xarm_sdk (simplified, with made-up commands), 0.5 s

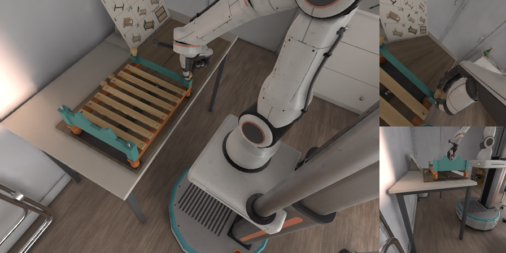R 430 -198 938, 0 0 -100, 25 -97 0, 26, tips 21 41 176, 34 88 179, 9 88 178, -14 57 94, -30 55 85. Base. Camera 81 421 1617, 24 -48 -84, -83 -55 8
arm.set_servo_cartesian([429.5, -197.8, 937.8, -179.9, 0.0, 14.5])
arm.set_gripper_position(163)
arm.move_thumb(21.4, 40.6, 176.3)
arm.move_index(34.5, 88.4, 179.1)
arm.move_middle(8.9, 87.8, 178.2)
arm.move_ring(-14.1, 57.1, 94.0)
arm.move_little(-30.5, 55.3, 84.8)
base.move(0.0, 0.0, 0.0)

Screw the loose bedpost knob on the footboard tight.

arm.set_servo_cartesian([431.2, -198.5, 937.6, -179.6, 0.0, -32.6])
arm.set_gripper_position(57)
arm.move_thumb(22.9, 56.9, 173.3)
arm.move_index(32.4, 82.0, 176.6)
arm.move_middle(8.9, 82.8, 175.4)
arm.move_ring(-14.0, 57.1, 87.3)
arm.move_little(-29.0, 56.9, 78.3)
base.move(0.0, -0.1, 0.0)
